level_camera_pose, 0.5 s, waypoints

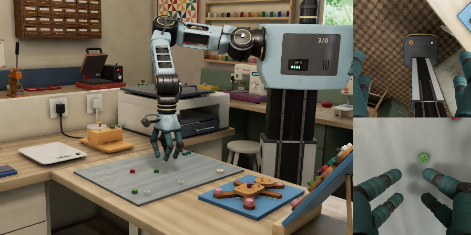R -25 385 1266, 1 100 0, -62 0 78, 25, tips 18 -21 131, 19 20 132, -19 20 131, -19 -20 131. L 567 106 1173, 0 100 0, -100 0 3, 112, tips 19 66 131, 19 -66 131, -19 -66 131, -19 66 131. Base. Camera 455, 0 21 98, 100 -2 0
R494596566501600500438500578025t500500500i500500500m500500500r500500500 L642526543500600500400500503112t500500500i500500500m500500500r500500500 B500500500

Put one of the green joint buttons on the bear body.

R490600570500600500441500581025i500499500
